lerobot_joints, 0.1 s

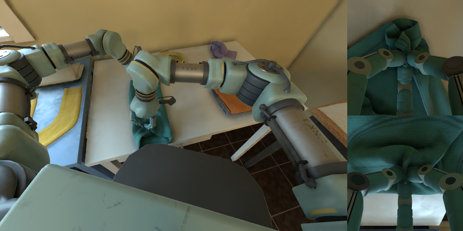R joints 85 -11 -89 92 -122 99 73, 346 198 833, -8 16 -98, -100 1 9, 3, tips 0 -10 146, 8 5 145, -8 4 145. L joints 84 54 -91 88 -94 66 -52, 588 263 827, 25 -46 -85, 41 -75 53, 4, tips 0 11 145, 8 -4 145, -9 -5 145. Torso joints 261. Base. Head 14 54. Camera 96 21 1286, 56 14 -82, 25 -97 0
{"right_j1.pos": 85.4, "right_j2.pos": -10.7, "right_j3.pos": -88.7, "right_j4.pos": 92.0, "right_j5.pos": -122.3, "right_j6.pos": 98.8, "right_j7.pos": 73.4, "right_grip.pos": 2, "right_thumb_x.pos": 0.0, "right_thumb_y.pos": -9.8, "right_thumb_z.pos": 145.8, "right_index_x.pos": 7.9, "right_index_y.pos": 4.9, "right_index_z.pos": 145.1, "right_middle_x.pos": -8.1, "right_middle_y.pos": 4.4, "right_middle_z.pos": 145.0, "left_j1.pos": 84.1, "left_j2.pos": 54.4, "left_j3.pos": -90.8, "left_j4.pos": 87.5, "left_j5.pos": -94.4, "left_j6.pos": 66.3, "left_j7.pos": -52.1, "left_grip.pos": 3, "left_thumb_x.pos": 0.0, "left_thumb_y.pos": 10.6, "left_thumb_z.pos": 145.4, "left_index_x.pos": 8.0, "left_index_y.pos": -3.8, "left_index_z.pos": 144.6, "left_middle_x.pos": -8.6, "left_middle_y.pos": -5.4, "left_middle_z.pos": 145.2, "t1.pos": 261.3, "forward.pos": 0.0, "left.pos": 0.0, "turn_left.pos": 0.0, "pan.pos": 14.4, "tilt.pos": 54.3}

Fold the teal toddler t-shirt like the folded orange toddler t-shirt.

{"right_j1.pos": 85.6, "right_j2.pos": -10.5, "right_j3.pos": -89.0, "right_j4.pos": 92.2, "right_j5.pos": -122.3, "right_j6.pos": 99.0, "right_j7.pos": 73.2, "right_grip.pos": 0, "right_thumb_x.pos": 0.0, "right_thumb_y.pos": -5.6, "right_thumb_z.pos": 143.5, "right_index_x.pos": 2.6, "right_index_y.pos": 1.7, "right_index_z.pos": 142.2, "right_middle_x.pos": -3.1, "right_middle_y.pos": 1.4, "right_middle_z.pos": 141.8, "left_j1.pos": 84.0, "left_j2.pos": 54.4, "left_j3.pos": -90.8, "left_j4.pos": 87.3, "left_j5.pos": -94.3, "left_j6.pos": 66.3, "left_j7.pos": -52.3, "left_grip.pos": 0, "left_thumb_x.pos": 0.0, "left_thumb_y.pos": 7.1, "left_thumb_z.pos": 143.9, "left_index_x.pos": 3.7, "left_index_y.pos": -2.4, "left_index_z.pos": 142.6, "left_middle_x.pos": -2.7, "left_middle_y.pos": -1.6, "left_middle_z.pos": 142.0, "t1.pos": 261.3, "forward.pos": 0.0, "left.pos": 0.0, "turn_left.pos": 0.0, "pan.pos": 14.4, "tilt.pos": 54.3}
